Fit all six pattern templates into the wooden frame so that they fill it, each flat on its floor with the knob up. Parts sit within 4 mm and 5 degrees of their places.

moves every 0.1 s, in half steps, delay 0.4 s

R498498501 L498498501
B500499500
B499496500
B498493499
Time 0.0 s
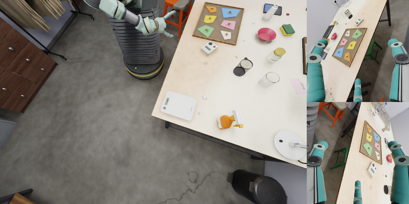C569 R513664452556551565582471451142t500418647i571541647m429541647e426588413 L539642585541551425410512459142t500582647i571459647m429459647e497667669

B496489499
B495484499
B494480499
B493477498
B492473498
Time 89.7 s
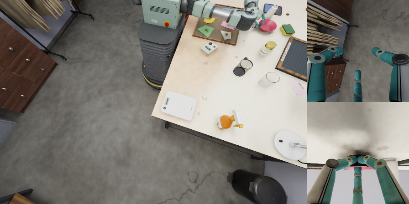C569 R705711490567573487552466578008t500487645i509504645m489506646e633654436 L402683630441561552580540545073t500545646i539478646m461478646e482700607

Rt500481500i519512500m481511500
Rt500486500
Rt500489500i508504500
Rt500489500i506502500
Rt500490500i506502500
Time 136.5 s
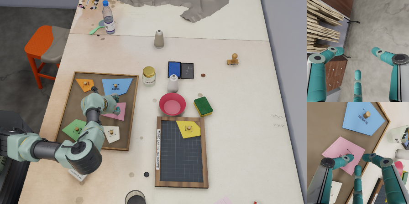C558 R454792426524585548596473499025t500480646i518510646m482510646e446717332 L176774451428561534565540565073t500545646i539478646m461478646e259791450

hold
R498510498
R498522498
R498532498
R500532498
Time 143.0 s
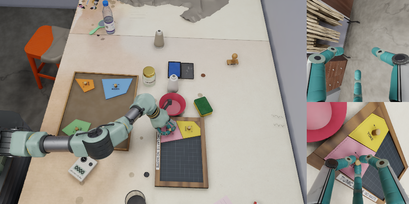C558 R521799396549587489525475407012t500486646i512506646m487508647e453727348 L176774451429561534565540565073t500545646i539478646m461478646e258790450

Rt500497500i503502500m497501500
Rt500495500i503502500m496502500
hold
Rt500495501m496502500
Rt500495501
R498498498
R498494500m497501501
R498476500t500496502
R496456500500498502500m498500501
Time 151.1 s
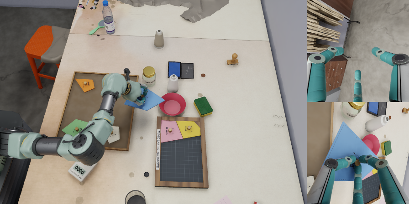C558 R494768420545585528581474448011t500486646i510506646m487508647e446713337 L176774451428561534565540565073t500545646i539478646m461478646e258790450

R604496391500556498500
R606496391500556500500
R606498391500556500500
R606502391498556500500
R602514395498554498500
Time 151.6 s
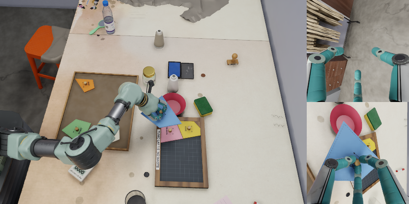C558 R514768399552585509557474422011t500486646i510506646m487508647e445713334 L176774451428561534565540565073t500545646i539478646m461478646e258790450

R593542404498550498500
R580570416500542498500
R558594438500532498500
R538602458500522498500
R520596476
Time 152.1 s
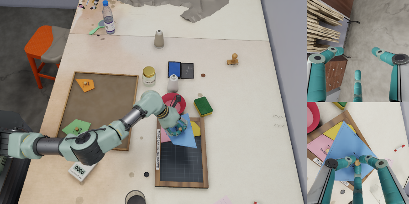C558 R534770378551585490526474407011t500486646i510506646m487508647e448717341 L176774451429561534565540565073t500545646i539478646m461478646e258790450

R509580487
R501552494
hold
hold
hold
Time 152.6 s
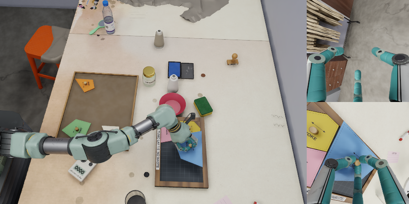C558 R543789370550585483511474404011t500486646i510506646m487508647e453728345 L176774451428561534565540565073t500545646i539478646m461478646e258790450

R498498498
hold
R498498498
R498502500498498504500
R498508500499494506500
R498514500499494506500
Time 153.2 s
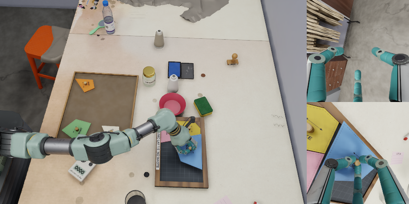C558 R543793369550585482511474404011t500486646i510506646m487508647e453730345 L176774451428561534565540565073t500545646i539478646m461478646e258790450

R500518498
R498520498
R498518498t499510495i491494494m513491492
R498514498
R498510498
R500506500
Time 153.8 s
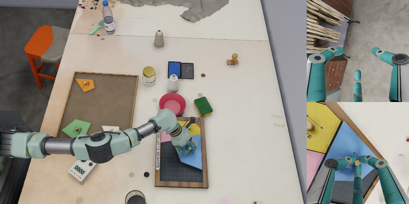C558 R543795370548586483515473405011t500486646i510506646m487508647e454732346 L176774451428561534565540565073t500545646i539478646m461478646e258790450

R500504502
R502500504
R502500504
R502500504
hold
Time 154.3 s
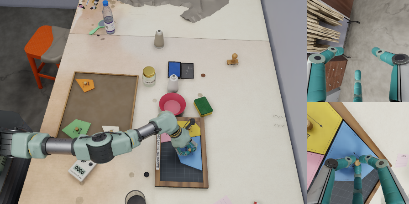C558 R543799370548586483515473405011t500486646i510505646m487507647e454734347 L176774451428561534565540565073t500545646i539478646m461478646e258790450

hold
hold
hold
Rt500505498i495497498m507495497
Rt500499500i500499500m501500500
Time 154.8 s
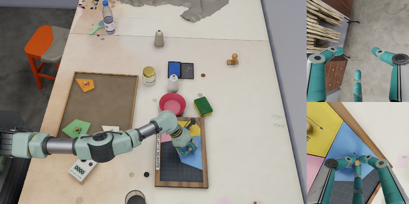C558 R544799371548586483515473405011t500486646i510505646m487508647e455735348 L176774451429561534565540565073t500545646i539478646m461478646e258790450

Rt500498500i501501500m499501500
Rt500497500i502501500m498501500
Rt500497500i503502500m497501500
Rt500495500i505503499m496502499
Rt500494501i505503500m496502500
Rt500494501
Rt500494501
R498498498t500495501m499500500
R498486498t500495502
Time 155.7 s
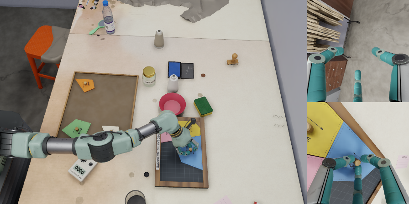C558 R544799371548586483515473405021t500482645i516509646m483510646e455735348 L176774451428561534565540565073t500545646i539478646m461478646e258790450

R498464498t500499501i498499499m502498499e500496498
R490438503500498502500t500504499i494497497m507496497
R477414512502498504500t500509496i490494495m511494495
R451410531507494507500t500501500i502502501m498501501
R423422550511488511500t500497502
R398446567519484512500
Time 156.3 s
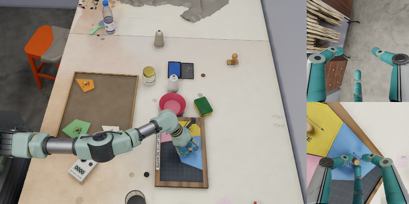C558 R544796371547586483515473405022t500479646i515509645m484509646e454734347 L176774451428561534565540565073t500545646i539478646m461478646e258790450

R383468576525480512500e475460434
R375484579533478509500
R372494581539478506500
R372498581542476502500
R370500584546476499500
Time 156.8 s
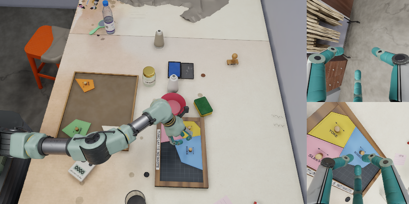C558 R530783381543590494523482404024t500480647i517510646m482510646e450723340 L176774451428561534565540565073t500545646i539478646m461478646e258790450

R370500584548474497500e476528420
R370498584550474495500e481540430
R370500584550476495500
R370500584550476493500
R370500586546476495500
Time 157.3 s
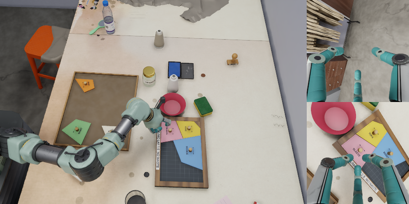C558 R507782398542588524538507408025t500480647i517510646m482510646e445723324 L176774451428561534565540565073t500545646i539478646m461478646e258791450

R370498586542476496500
R370498586536478498500
R372498585528478501500e520546522
R372498587521478506500e528540541
R374496587513478511500e535534563
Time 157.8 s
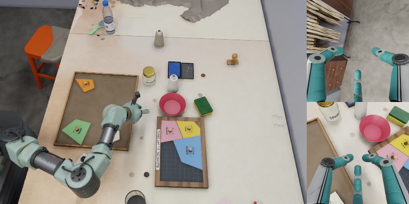C558 R483783415540573555552531421025t500480647i517510646m482510646e443731315 L176774451428561534565540565073t500545646i539478646m461478646e258791450

R374496587504478518500e540530578
R374494587494476523500
R376494589485476528500
R376496589475474533500
R377496591470472539500
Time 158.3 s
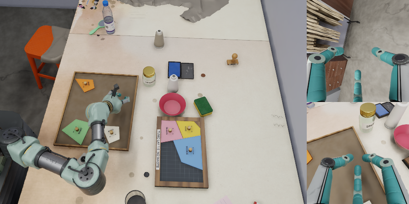C558 R459783433528566570561544434025t500480647i517510646m482510646e448738322 L176774451428561534565540565073t500545646i539478646m461478646e258790450

R377494591464470544500
R376498589461468548500
R376502589461466548500
R384516582464468546500
R401534570474474539500
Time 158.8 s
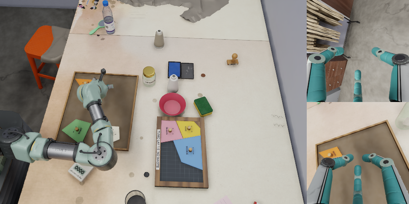C558 R435783451501579561562548437025t500480647i517510646m482510646e456745348 L176774451428561534565540565073t500545646i539478646m461478646e258790450

R425550550483482528500
R451556531492490517500
R473548515
hold
hold
